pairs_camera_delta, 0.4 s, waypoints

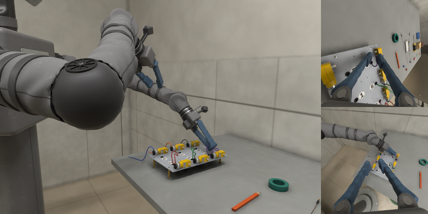R -22 -86 798, 35 49 80, 90 7 -43, 26. L 217 165 961, 55 77 -33, 8 -44 -89, 16. Camera 402, 0 -99 -17

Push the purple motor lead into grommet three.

R: position x=+0 y=+0 z=+0 rotation rx=+0.0 ry=+0.0 rz=-0.3 | L: position x=+1 y=+0 z=+0 rotation rx=+0.0 ry=-0.1 rz=-0.1 grip=+2
